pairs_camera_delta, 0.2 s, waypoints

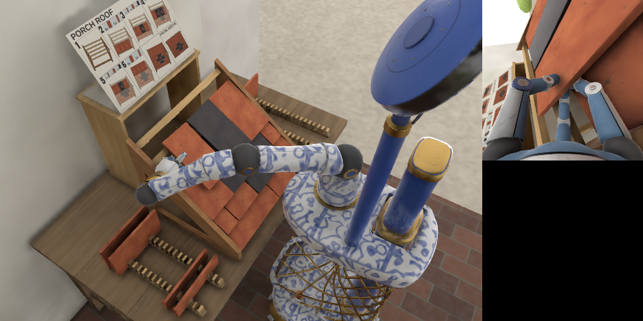R -217 -8 1505, 29 -44 85, -61 60 52, 5, tips 0 -13 144, 3 8 146, -7 8 144. Base. Camera 2173, -1 -63 -78

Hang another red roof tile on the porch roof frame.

position x=+1 y=+2 z=+0 rotation rx=-0.7 ry=-0.4 rz=-0.1 grip=+25 thumb thumb_x=+0 thumb_y=+26 thumb_z=-15 index index_x=-31 index_y=-24 index_z=-36 middle middle_x=+28 middle_y=-20 middle_z=-28 | base forward=+0 left=+0 turn_left=+0.0
